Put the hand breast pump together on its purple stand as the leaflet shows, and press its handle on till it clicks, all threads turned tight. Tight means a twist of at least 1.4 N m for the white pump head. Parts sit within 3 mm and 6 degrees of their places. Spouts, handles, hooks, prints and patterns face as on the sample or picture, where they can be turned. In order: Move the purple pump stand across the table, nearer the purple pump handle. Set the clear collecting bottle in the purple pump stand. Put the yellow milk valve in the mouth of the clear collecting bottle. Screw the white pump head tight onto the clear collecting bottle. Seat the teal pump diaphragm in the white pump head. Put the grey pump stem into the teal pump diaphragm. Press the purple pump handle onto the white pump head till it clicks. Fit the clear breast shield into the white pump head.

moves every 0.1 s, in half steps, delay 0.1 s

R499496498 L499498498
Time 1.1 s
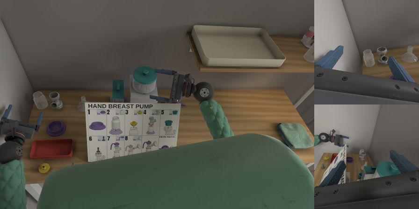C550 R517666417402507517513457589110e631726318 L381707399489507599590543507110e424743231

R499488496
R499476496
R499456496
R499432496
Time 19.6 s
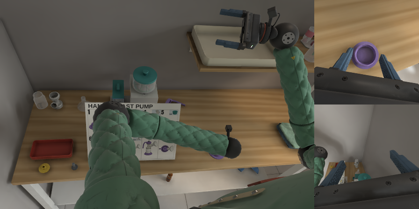C550 R566594422402507518513457589110e682678348 L610732386521582553593501463066e477646352

L425424492525484486500
L411426499529480485500
L403430505530476487500
L403434507528474489500
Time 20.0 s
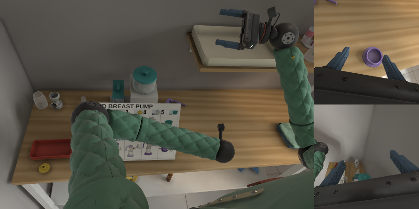C550 R565594422402507518513457589110e683678348 L594716385521569569597497474082e459646346

L400434510527470493500
L397436512524468494500
L394436515523464498500
L394438515520462501500
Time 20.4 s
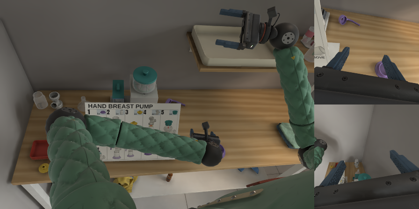C550 R566594422402507518513457589110e683678348 L570702388505553584600494498082e445646339

L392440517518460503500
L390442518515456504500e465492482
L390444518514454508500e474490489
L390444518512454509500
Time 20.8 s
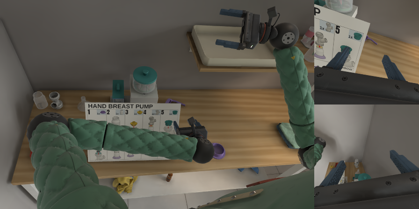C550 R566594422402507518513457589110e683678348 L548690392477544587596496527082e437645334

L390448518510452511500
L391450518508452510500
L416464513506464508500
L440476509503476505500e489504489
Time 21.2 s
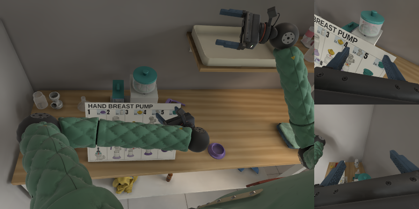C550 R566594422402507518513457589110e683678348 L529681395451537579585499553082e432643332

L461484506501482502500e496538470
L463482507501484502500e503584435
L460484504503484503500e510602416
L442482507503480503500e516602409
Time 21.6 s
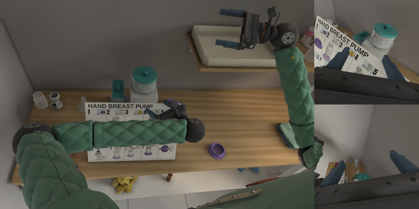C550 R566594422402507518513457589110e683678348 L520678397441536572578501563082e432657320

L415476515503472503500e523604405
L393478521501468502500e519584414
L384482523500468500500e506550439
L387484526501474496500e503534451
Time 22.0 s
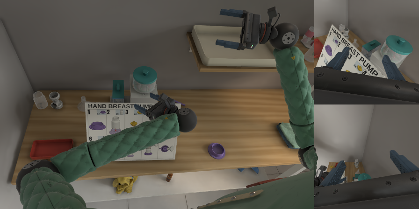C550 R566594422402507518513457589110e683678348 L502674401428535560564501577082e435673303

L389492528500478492500e517548444
L391498527499482489500e534560437
L391504527497486489500e529546448
L395510528495492486500e502516469
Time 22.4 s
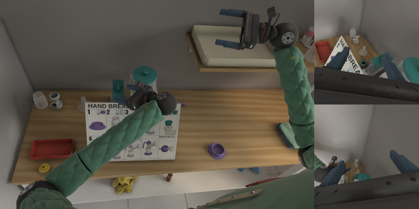C550 R566594422402507518513457589110e683678348 L479673407422541547551498586082e439683291

L395516530492494483500
L397522530491496481500
L398526533489500478500
L400530531487502478500
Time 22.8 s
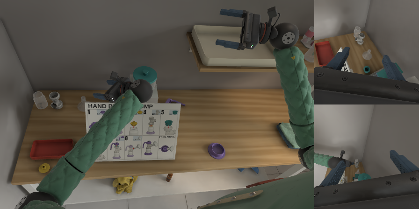C550 R565594422402507518513457589110e683678348 L454678415427555541547498588082e433681287

L405530528485502477500
L403534528483502479500
L403536530483504479500
L402540527484506481500
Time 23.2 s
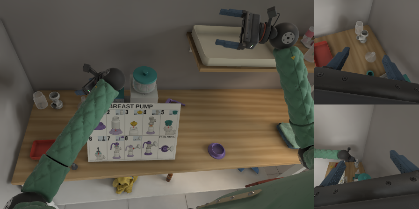C550 R566594422402507518513457589110e683678348 L437685421436569535548500588082e428677287

L404540524486506484500
L404540524485506486500
L403540524487506488500e488480522
L403544522490508491500
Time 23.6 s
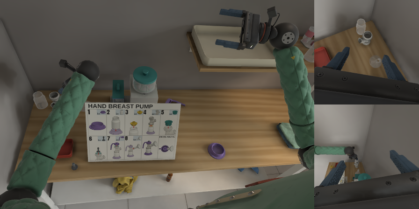C550 R565594422402507518513457589110e683678348 L417694427446579529552504585082e423672289

L403546522496508493500
L404544520499508496500
L405548516502510499500
L411546515506510500500
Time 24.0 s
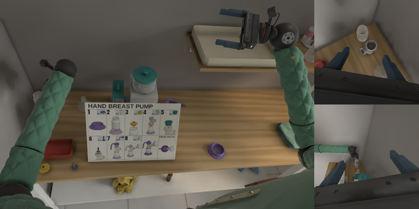C550 R566594422402507518513457589110e683678348 L396704432451582529557505582082e419669289

L420542514508510500500
L437532510510508503500
L457524505508506502500
L477514502
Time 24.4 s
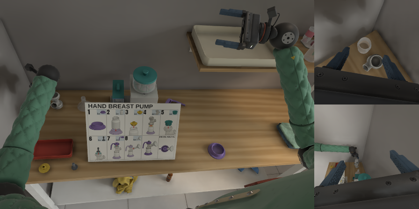C550 R565594422402507518513457589110e683678348 L380714435453581536562501578082e417667288

hold
L501496498502500501500
hold
hold
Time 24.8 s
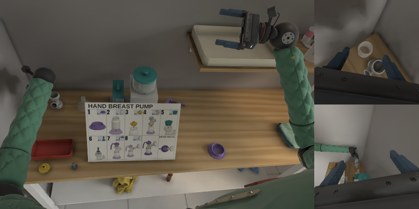C550 R565594422402507518513457589110e683678348 L379714435453580537562500578082e417667288

L495508503
L488524507
L479542515
L472554519
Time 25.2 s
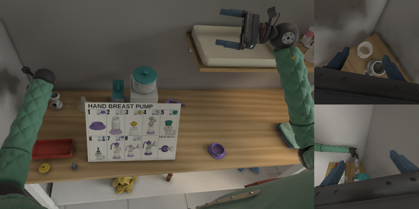C550 R565594422402507518513457589110e683678348 L378718437453580537563500578082e418667291

L469558523
L474548520
L480534513501500502500
L490518506
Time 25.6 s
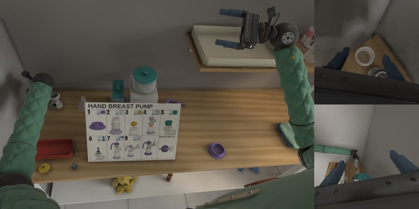C550 R565594422402507518513457589110e683678348 L372730442453580537562500578082e422666298

L496506501
hold
hold
L499496498500500500460
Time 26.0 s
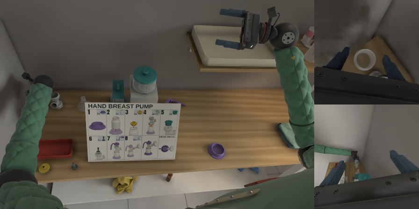C550 R566594422402507518513457589110e683678348 L371732442452579538562500578082e422666298

L499496498500500500460
L501496498501500498460
hold
L499496498500500500500
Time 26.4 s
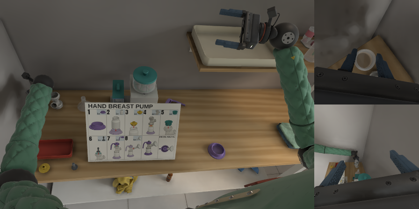C550 R565594422402507518513457589110e683678348 L371732442453580538563500578044e422666299

hold
L499496496500500500493
L501498496500500500504
hold
hold
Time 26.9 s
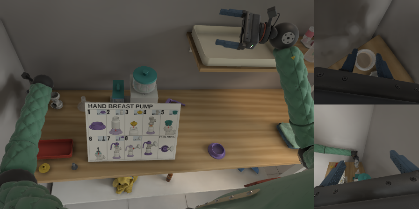C550 R565594422402507518513457589110e683678348 L371732442453580538563500578044e422666299

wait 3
L499488498e514498518
L500476500
L503454503504500501500
L507436506506502502500
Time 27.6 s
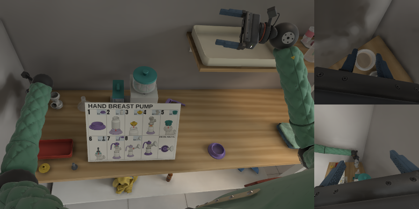C550 R565594422402507518513457589110e683678347 L371729443453580538563500578044e422666298

L516418510506506500500
L527406516508508500500
L540400515508510502500
L551404510508512502500
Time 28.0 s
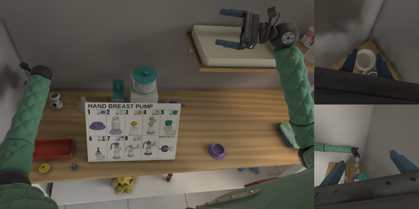C550 R565594422402507518513457589110e683678347 L375711446454577544566497575044e418664295

L567412504508514500500
L578420496506514500500
L586428488504516501500e502506494
L593434484502516501500
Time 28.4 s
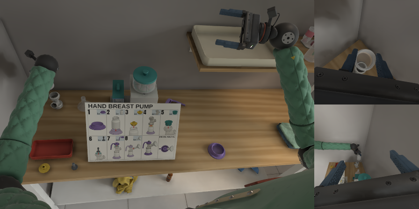C550 R565594422402507518513457589110e683678347 L390694446458574552573494568044e415664290

L599442479500516500500
L599446477500518500500
L600452473500518500500
L601456471498518499500e508508500
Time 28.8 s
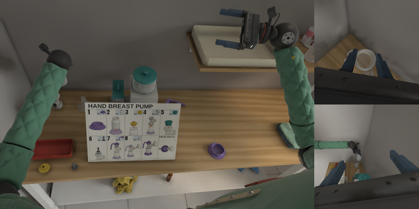C550 R566594422402507518513457589110e683678348 L411682442464574557581494558044e414665287

L603460470498518499500e512510503
L606462468498518499500e511508507
L604464468498518501500e510506509
L602464467496518501500e511506511
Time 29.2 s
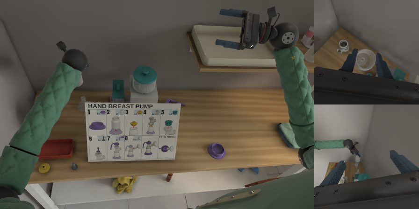C550 R566594422402507518513457589110e683678348 L432674436471574560588495548044e415667285

L605466464496518499500
L603468463496518499500
L605470464498518499500
L604470466498520499500e520510520
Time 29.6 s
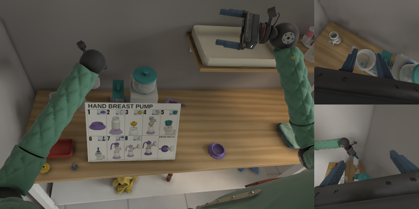C550 R566594422402507518513457589110e683678348 L455667429479576562593497536044e417668287

L607472463498520499500e523512521
L610472461496520499500e524510525
L606472460496520499500e524506525
L606474460498522499500e526508528
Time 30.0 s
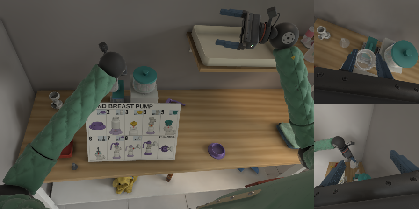C550 R566594422402507518513457589110e683678348 L480661421489577563598497521044e421670291

L608478459498524499500e528508528
L606480458498524499500e530510529
L609480457499524498500e532508529
L603484455498524499500e530510527
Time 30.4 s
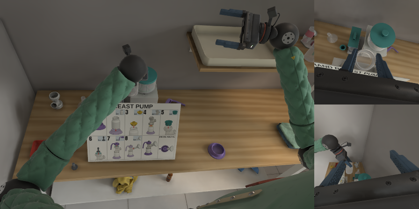C550 R566594422402507518513457589110e683678348 L500657414498578563600497506044e427672296

L608488452498528499500e534510528
L608492452498528499500e534510526
L607500450498528499500e534512521
L602508451498530499500e533514517
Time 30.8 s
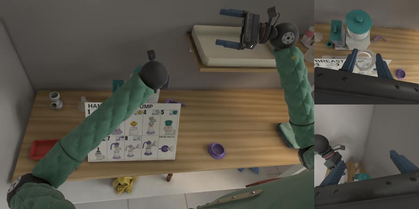C550 R566594422402507518513457589110e683678348 L523656404510579561599497487044e434674300

L600520450500532500500e532518511
L597532454500532500500e531520506
L597544456501530498500e531522500
L591552460501528498500e530522496
